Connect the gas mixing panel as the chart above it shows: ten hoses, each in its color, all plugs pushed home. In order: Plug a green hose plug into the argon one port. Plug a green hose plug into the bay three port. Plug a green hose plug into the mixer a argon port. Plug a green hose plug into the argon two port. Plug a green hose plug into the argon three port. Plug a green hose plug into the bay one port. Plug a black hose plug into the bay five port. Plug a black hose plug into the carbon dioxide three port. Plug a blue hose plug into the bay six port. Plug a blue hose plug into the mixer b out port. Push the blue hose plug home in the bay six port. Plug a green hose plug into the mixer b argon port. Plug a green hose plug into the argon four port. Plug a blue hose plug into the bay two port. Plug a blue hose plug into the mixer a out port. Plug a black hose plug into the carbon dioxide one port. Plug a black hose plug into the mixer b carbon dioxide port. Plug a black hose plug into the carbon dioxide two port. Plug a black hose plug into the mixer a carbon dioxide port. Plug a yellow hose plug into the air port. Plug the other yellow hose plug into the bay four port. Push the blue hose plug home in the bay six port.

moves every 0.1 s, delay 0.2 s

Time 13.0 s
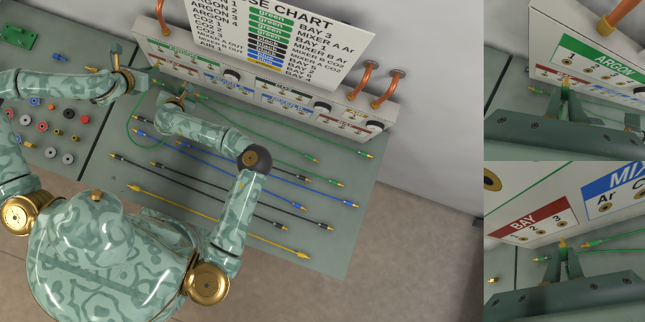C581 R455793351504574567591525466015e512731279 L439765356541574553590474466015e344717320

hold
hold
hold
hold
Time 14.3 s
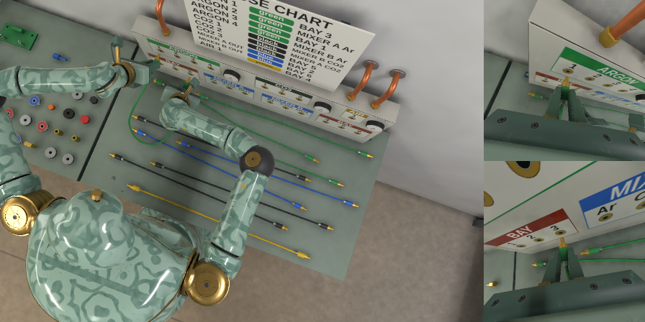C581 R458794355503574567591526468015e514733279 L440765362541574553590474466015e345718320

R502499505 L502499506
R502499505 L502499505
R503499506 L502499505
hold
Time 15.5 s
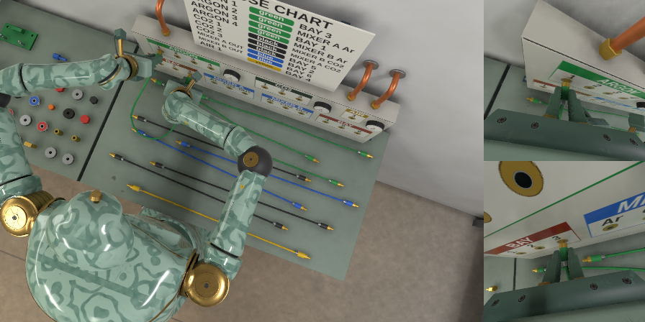C581 R459793359502575567591526468015e513734279 L441765366541575552590474466015e347718321

R507500515 L505500515
R505500510 L504500511
R503500504 L501499504
R500500499 L499499499
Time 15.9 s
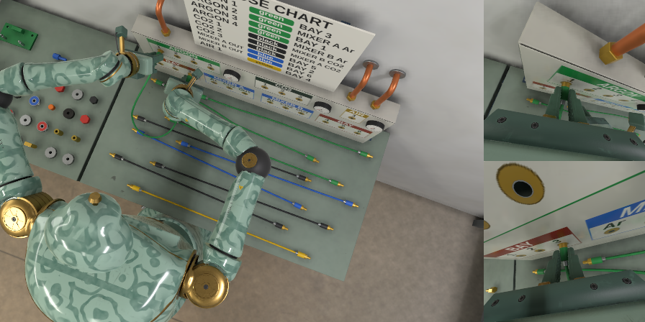C581 R460794361502575566591526468015e512734279 L442766367541575551590474466015e349719322

R500499498 L499499497
R501499498
hold
hold
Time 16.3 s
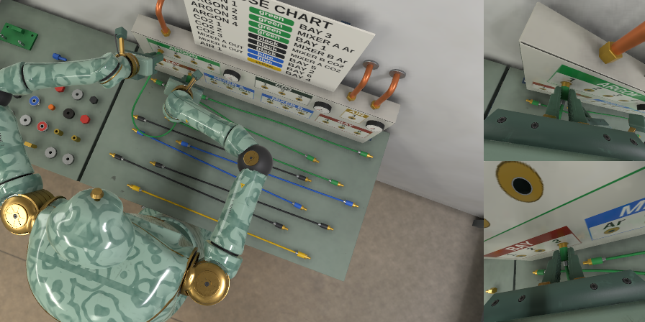C581 R460794361502574567591526468015e513734279 L442766367541574553590474466014e348719322

R501499498500501499513 L499499498501500500513
hold
R499499499500500500500 L499499498500500500500
hold
R498496493 L497496493
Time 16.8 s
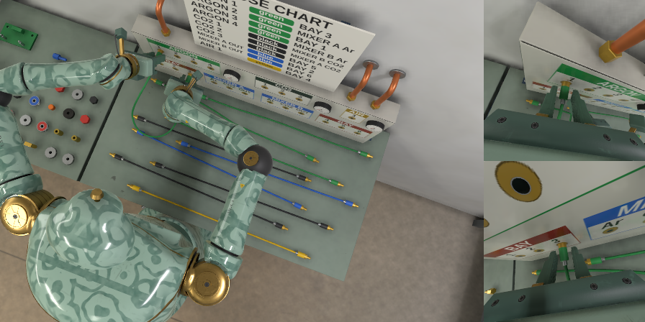C581 R460794360503574567591526467028e512733279 L442766367542574553590474465027e347719322

R496489480 L491490481
R493484468 L486484471
R490483462 L483483465
R491484460499502499500 L481488464500498501500
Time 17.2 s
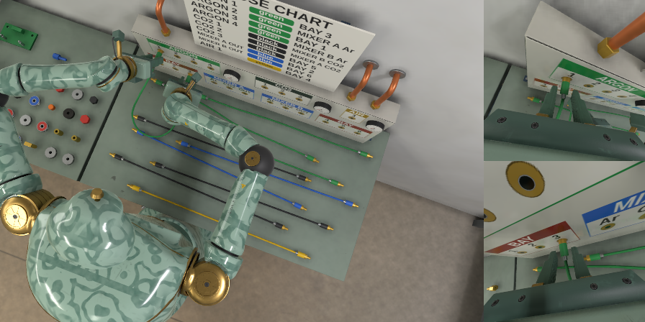C581 R459792356503574567591526468028e514731279 L440764363542574553590474465027e345717320

R493483460498505498500 L479495465500495503500
R497482462498509496500 L478504468501492505500
R502482465497513493500e480463500 L478513474501488507500
R512485469495515492500e480463498 L480516480501485508500
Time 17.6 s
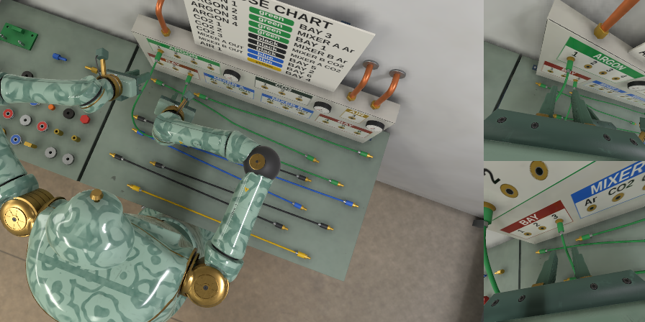C581 R456784339506574567590525464028e516722277 L431759348539574555592476468027e337713316

R523489472495517494500e492473495 L485513485500483508500
R535494474496519496500e503485493 L491508491500482506500
R546497477497519497500 L496503495499481504500
R551499478497519498500 L498500497499481503500
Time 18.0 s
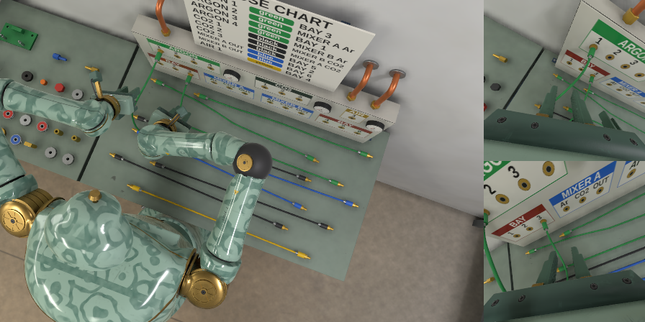C581 R460778326526576559582514445028e511708275 L423764339519576562598486488027e342708317

R550500478497519498500 L499500497499481503500
R548499479497519498500 L499500497499481503500
R548500479497519498500 L498499497499481503500
R546500479497520498500e522499485 L499499497499482503500
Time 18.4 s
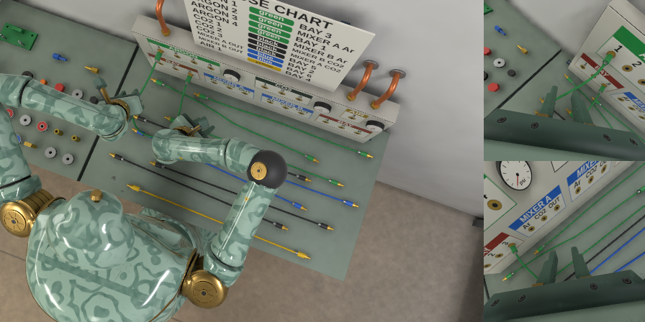C581 R481777316544577546564510424028e519704270 L422765338497577564598491516027e354703319

R543500479497520498500 L499499496499482503500
R543500479497519498500 L499499496499482503500
R545499479498519498500 L499499496499481503500
R546499478498519498500 L499499496500481503500
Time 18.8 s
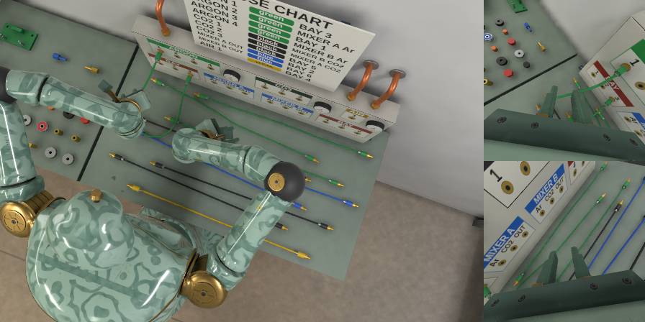C581 R501777307556578529540505408028e529704263 L421765336476578558590495543027e366701319

R546499478497519498500 L499499496500482502500
R535499483498515499500 L500499496499486502500
R516499492499507499500 L500500498
L499500500500499500500
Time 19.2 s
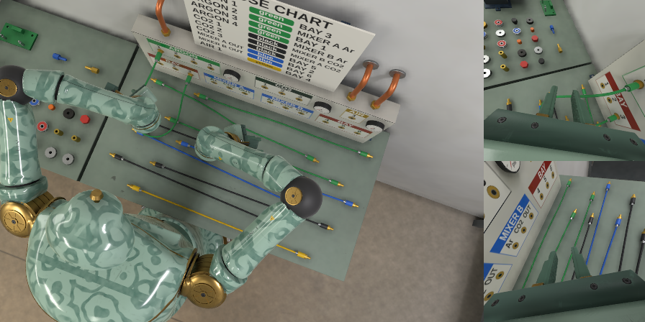C581 R521777298563577509513501401028e538703254 L421765335457577548574499567027e375699318

hold
hold
B499498500
R500500499 B496490499
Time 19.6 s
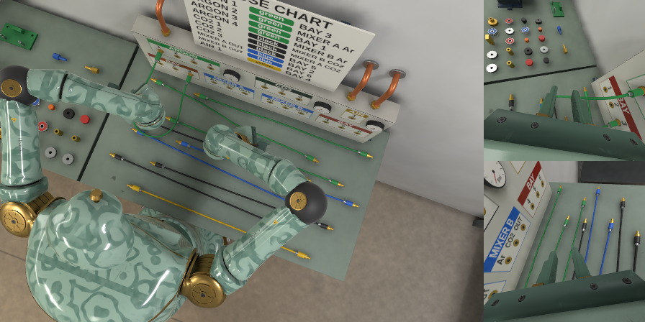C581 R525777296564576505507500400028e539703252 L420765335454577545570500571027e377699318

B491480499
B486472499
B483466499
L500499498 B482462499
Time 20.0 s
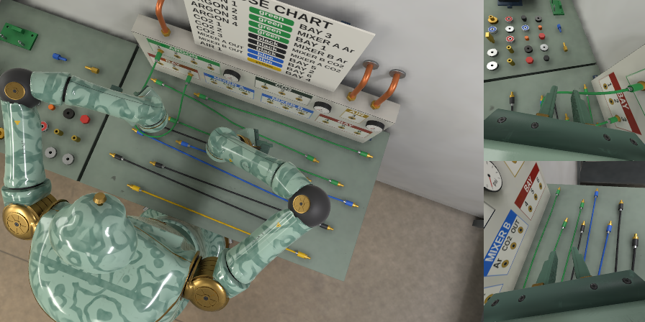C581 R528777293565576504507500400028e543703249 L424765332454577545570500571027e380699315

B482462499
B484466498
B486472498
B490480499
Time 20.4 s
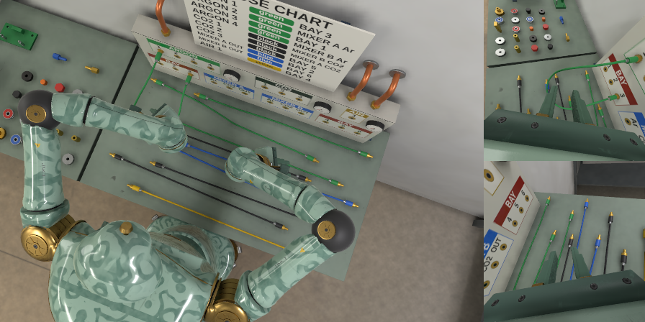C581 R541777279564576504506500400028e555703236 L437765318454576545571500571027e393699302

B495490500
hold
hold
hold
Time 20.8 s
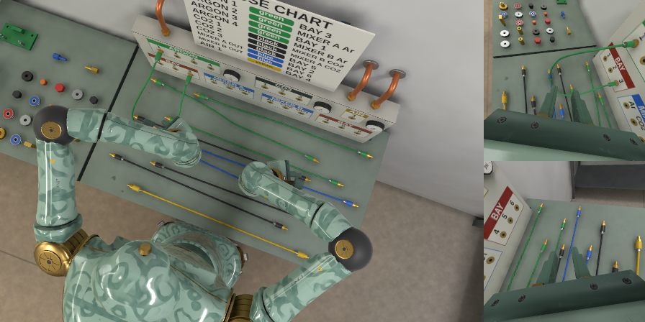C581 R548777271564577504506500400028e562703228 L445765311454576546571500571027e400699295

hold
hold
hold
R516507502500506500500 L512506505500494500500
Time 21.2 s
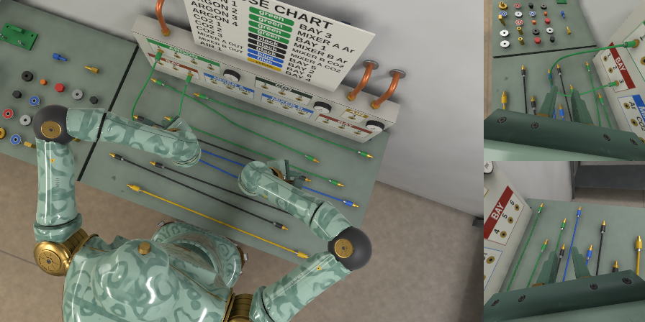C581 R548777271564576504506500400028e562703228 L444765311455576546571500571027e400699295

R533515504500513500500 L525512510500487500500
R541520505500516500500 L533516513500485500500
R540519506500516500500 L533516513500485500500
R538517505500515500500 L531516512500485500500
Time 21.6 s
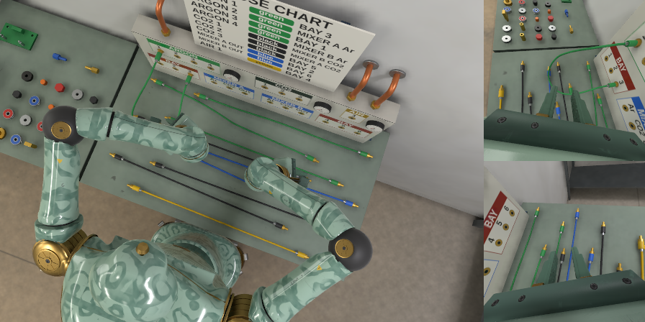C581 R555780273564576498496500400028e564705227 L449768313450577541564500577027e407702296

R538518504500515500500 L530515512501485499500
R534522504501513500500 L527513511501487499500
R528524503501510500500 L521510508500490500500
R517525500501505499500 L511506504500495499500
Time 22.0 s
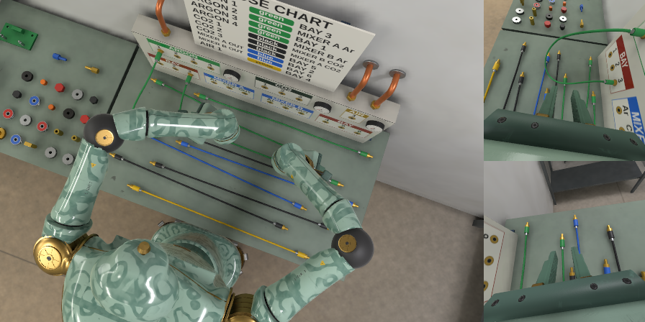C581 R572789275562577482472499404028e566713228 L463775319442576528544501590027e426711293

R508525498 L504502501501499499500
R503518499500500500500
R501508500
hold
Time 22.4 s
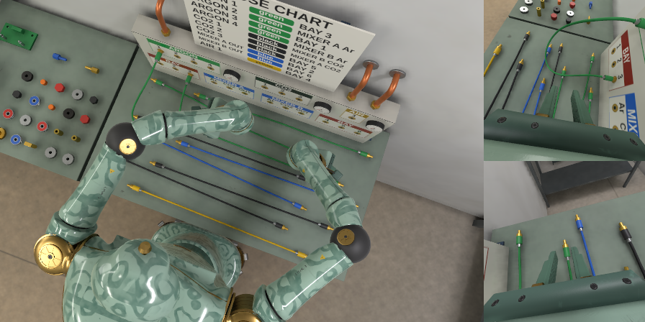C581 R581800275560576476463500407028e567721230 L469778321440577522535500594027e434716290

R499500499
hold
hold
hold
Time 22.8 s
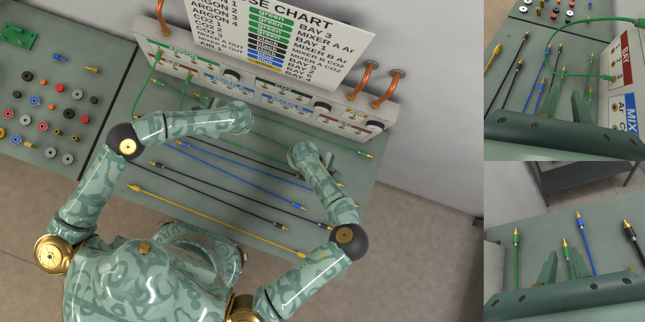C581 R581802276560577476463500407028e567723230 L469778321440577523535500594027e434716290

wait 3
R500499499
hold
hold
R505511497
R510521495500501500500
R508521496
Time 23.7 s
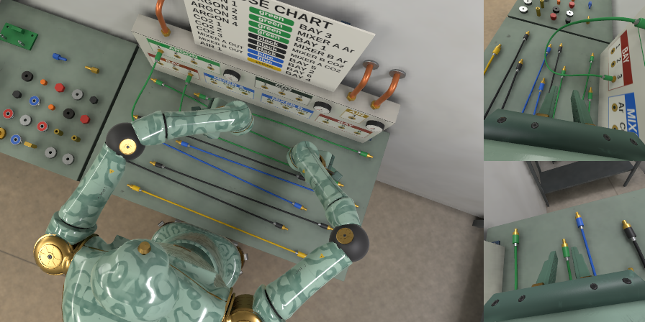C581 R581803275560577476463500407028e568723230 L469778321440577523535500594027e434716290

R503517498
R500511499
R500506500
hold
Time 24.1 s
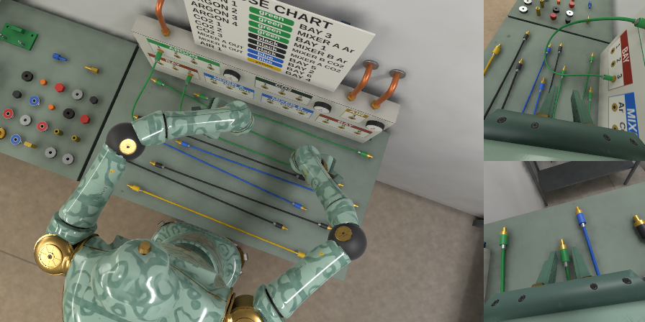C581 R584812274559577475462499407028e568729230 L469778321440577523535500594027e434716290

hold
R499501500500500500472
hold
R499501498
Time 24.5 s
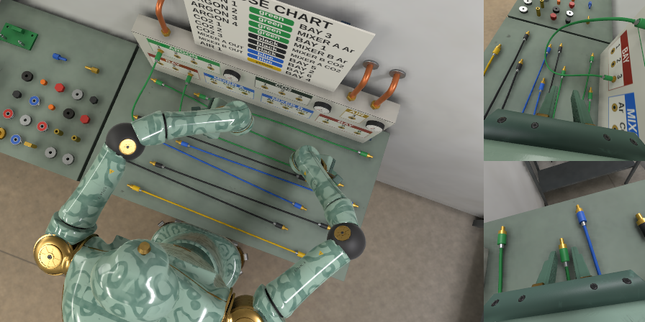C581 R584813274560577476462500407027e568730230 L469778321440577523535500594027e434716290

R499500498500500500500
hold
hold
hold
R500498499
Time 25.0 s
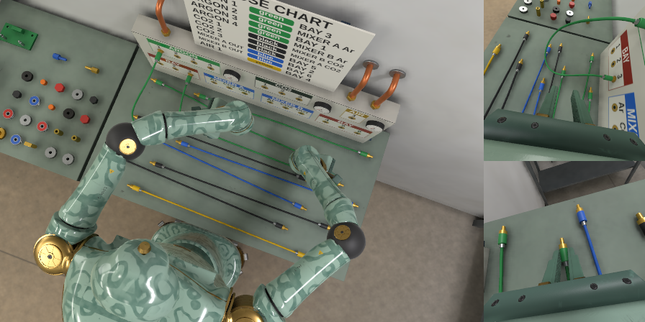C581 R584813274560576476462500407015e568730230 L469778321440577523535500594027e434716290

R500488499
R502475499
R508467499 L500501499
R515465499500500500500e507482486 L501504499
R521464499500499500500 L502506499
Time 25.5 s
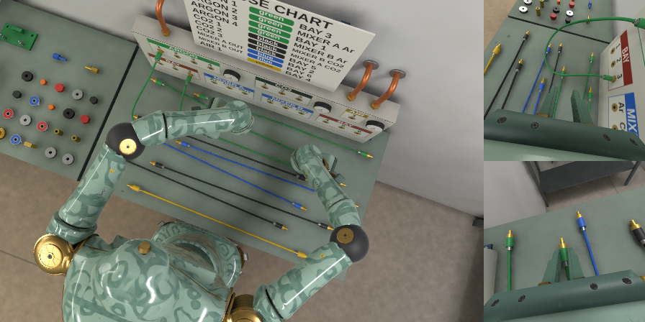C581 R585806274560577476462500407015e569726229 L469778321440577523535500594027e434716290

R525463499 L502507498
R525463499500499499500 L502508498
R524465500500499499500 L502509499
R520471500 L501514500
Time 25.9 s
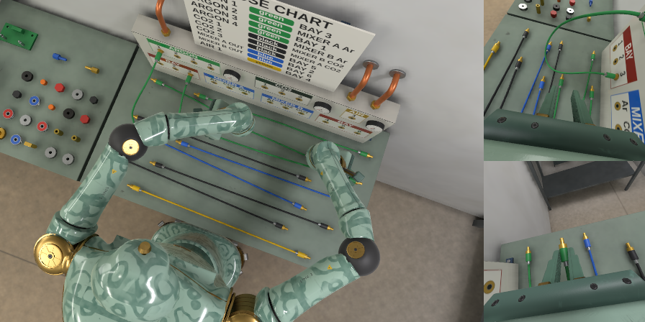C581 R595790274560577477464500407015e571718223 L470781320440577523535500594027e435718289

R516477499499499500500 L501519500
R510485499 L501526499
R505491499 L500531499
R502497500 L500533499
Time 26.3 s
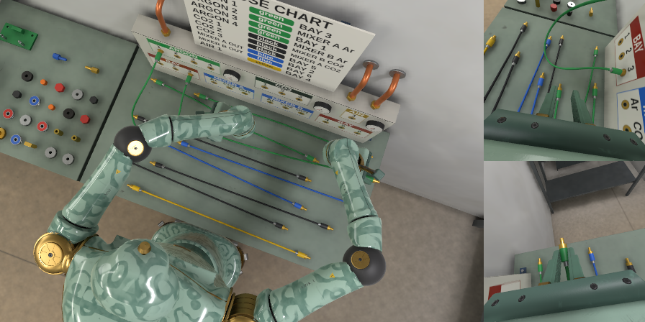C581 R603778274560577477465500406015e572712218 L471788320440577522535500594027e437723289

L500530500e502526500
L499520500
L499509500
hold
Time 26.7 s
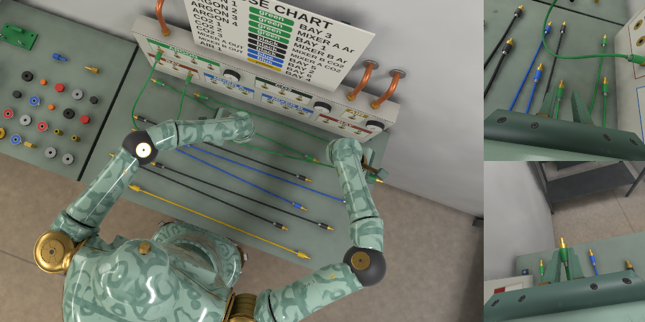C581 R604777274560577477465500406015e572711218 L471802320440577522535500594027e438733289

L500500499
R500499499
hold
hold
hold
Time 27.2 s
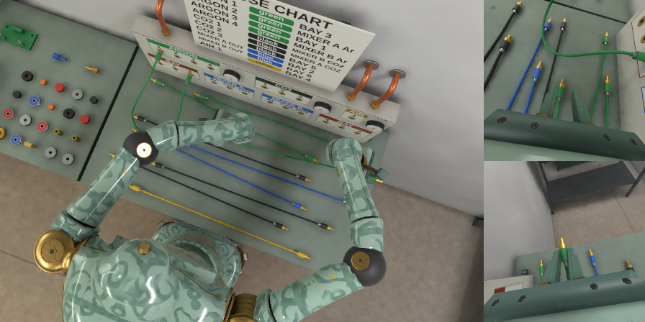C581 R604777274560577477465500406015e572711218 L471803320440577522535500594027e438735289

hold
L495511499500498501500
L491521499500496501500
L493522499
L497517499
L499511499
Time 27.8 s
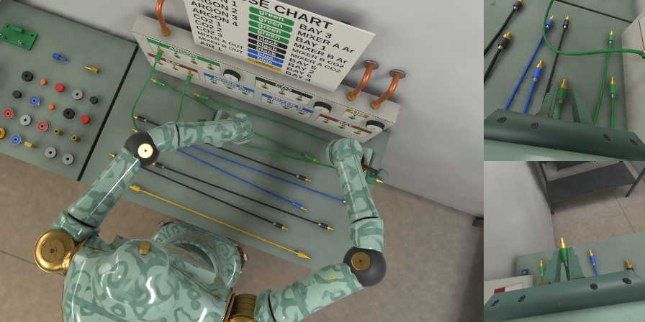C581 R604777274560577477465500406015e572711218 L469808320439576521532500595027e438739289

L500506500
L500502500
hold
L500500499500500500472
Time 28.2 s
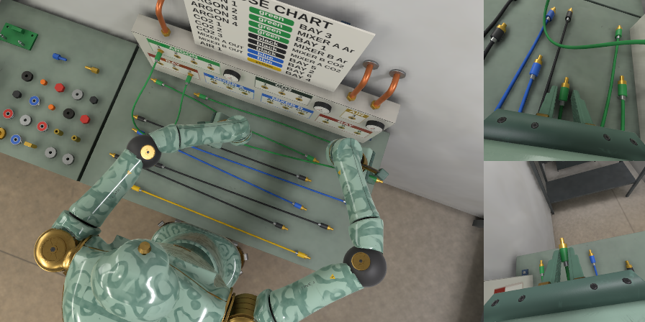C581 R604777274560577477465500406015e572711218 L469814320439576520532500595027e438743288

hold
hold
hold
hold
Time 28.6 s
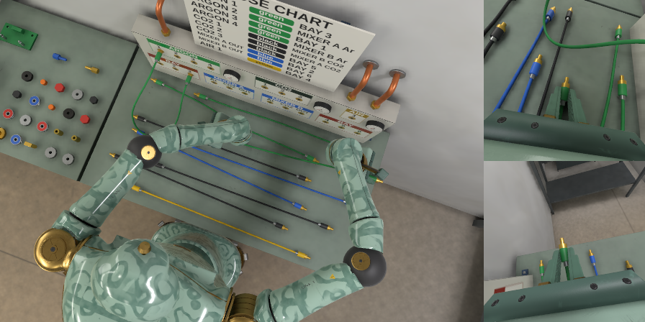C581 R604777274560577477465500406015e572711218 L469814320438576520532500595014e438743288

hold
R497505500500499500500 L500486499500501499500
R494508500500497500500 L499470498500503499500
R489500499500492500500 L494458498500508500500
R485489499501487500500 L488453498500513500500
R482483498501485500500 L485450498499516500500
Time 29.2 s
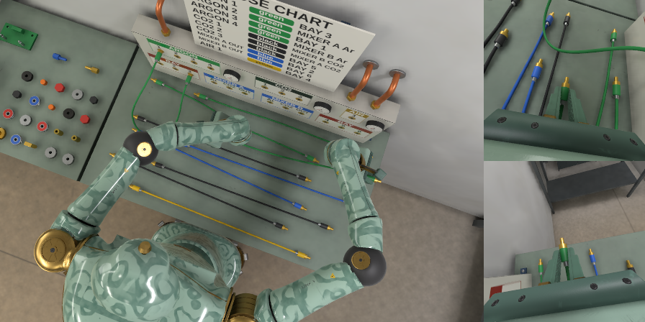C581 R603779274561577478467499406015e572712218 L469808320440577522534500594014e436737291

R480482498500484500500 L484450498499518501500e470458508
R479482499499483500500 L484452498500518501500
R477482501500483501500 L485454498500518500500
R471484503501484501500 L486460498499517500500
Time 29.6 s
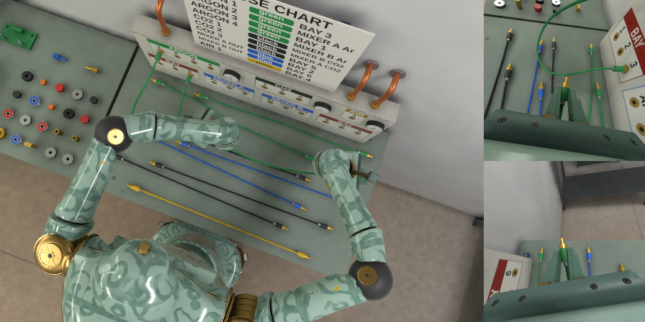C581 R595773273564576493489500401015e574707211 L463787319447577536556500583014e424718296

R466486506501484501500 L487466499500517501500
R460489510501485501500 L488475501500516501500
R454490513501485501500 L490481501500515500500
R449492515501485502500 L491486501500514500500
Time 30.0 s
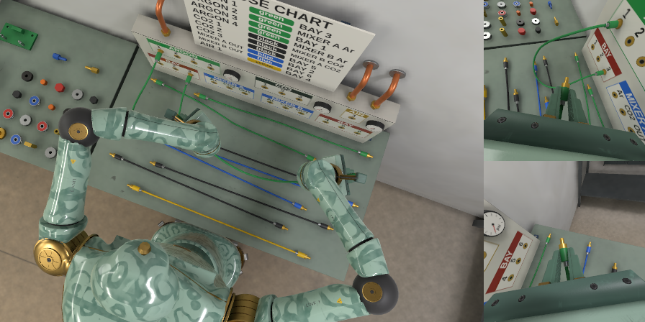C581 R583767275563577510515501401015e574702206 L457769319458577549576500565014e410703295

R447493517502486502500 L491490501500514500500
R446494517502486502500 L491492501500514500500
R445494517502486502500 L491492501500514500500e473499501
R444493517502486503500 L491492500500514500500
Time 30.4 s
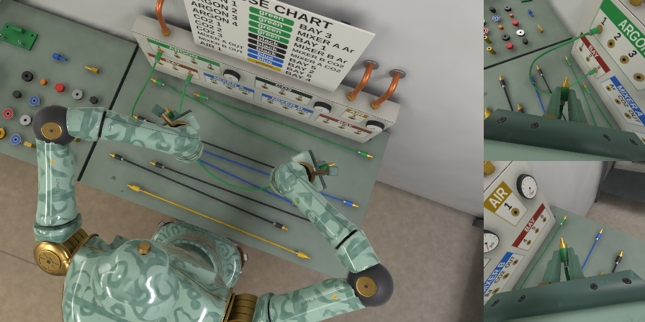C581 R562763281558577526536504407015e570698212 L453763319470576557589500546014e399698295

R444494517502485503500 L491492500500514500500
R444494517502485502500e482498524 L492492501500514500500
R444494517502486502500e480499525 L492492501500514500500
R445494517502486503500e478498523 L492492500500514500500
